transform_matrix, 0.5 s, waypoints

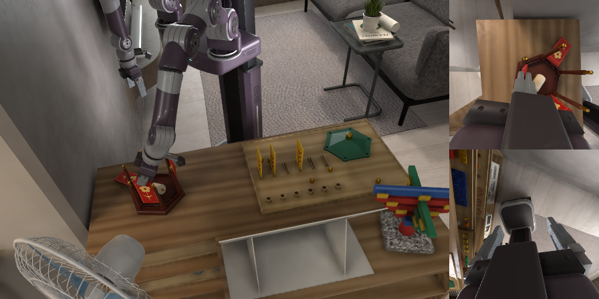R 329 -117 170, 0 -1 -100, 0 -100 1, 94. L 576 361 163, 36 -34 -87, -68 -73 0, 3. Base. Camera 769 1152 996, -40 -60 -70, -77 63 -10
right matrix: 1.000 0.001 0.002 0.329 0.001 -1.000 -0.005 -0.117 0.002 0.005 -1.000 0.170; gripper: 0.094
left matrix: 0.633 -0.684 0.362 0.576 -0.593 -0.729 -0.341 0.361 0.497 0.001 -0.868 0.163; gripper: 0.003
base: 0.000 0.000 0.000

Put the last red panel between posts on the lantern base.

right matrix: 1.000 0.000 0.004 0.329 0.000 -1.000 -0.014 -0.117 0.004 0.014 -1.000 0.170
left matrix: 0.630 -0.684 0.367 0.579 -0.591 -0.729 -0.345 0.365 0.503 0.001 -0.864 0.163; gripper: 0.000
